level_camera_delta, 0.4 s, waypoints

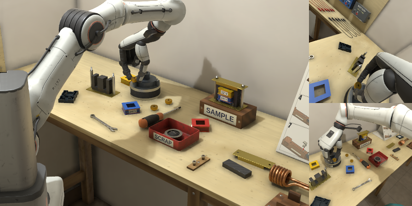R -69 714 1706, 0 100 -1, -84 0 54, 8, tips 21 45 176, 22 86 178, 9 62 101, -14 57 90, -30 56 81. Base. Camera 799, 0 43 90, 100 -1 0

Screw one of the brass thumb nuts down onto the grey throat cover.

R501499499501568500492t502511497i502489497m500500493r500501493l500502495 B500500500
